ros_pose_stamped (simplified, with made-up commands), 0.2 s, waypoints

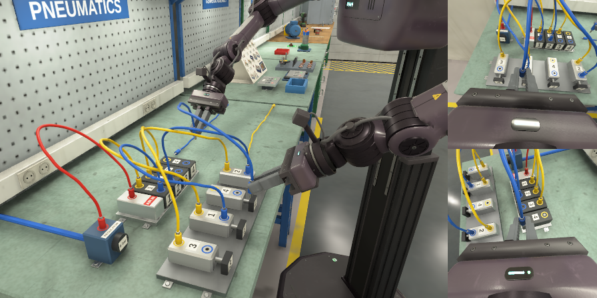R 549 -105 148, 50 56 -66, 74 -68 -1, 12. L 486 260 167, 72 -42 -55, -51 -86 -3, 12. Base. Camera 676 777 510, -21 -88 -43, -97 23 0
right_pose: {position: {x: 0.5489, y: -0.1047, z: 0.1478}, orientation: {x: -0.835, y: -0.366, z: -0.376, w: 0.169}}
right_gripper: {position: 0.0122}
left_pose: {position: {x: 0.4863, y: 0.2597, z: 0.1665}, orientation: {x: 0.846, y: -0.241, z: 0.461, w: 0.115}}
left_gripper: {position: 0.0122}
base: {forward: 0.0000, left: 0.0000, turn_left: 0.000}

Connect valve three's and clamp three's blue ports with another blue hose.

right_pose: {position: {x: 0.5675, y: -0.0783, z: 0.1144}, orientation: {x: -0.831, y: -0.324, z: -0.422, w: 0.160}}
right_gripper: {position: 0.0004}
left_pose: {position: {x: 0.5346, y: 0.3195, z: 0.1195}, orientation: {x: 0.868, y: -0.196, z: 0.446, w: 0.100}}
left_gripper: {position: 0.0000}
base: {forward: 0.0000, left: -0.0002, turn_left: 0.000}
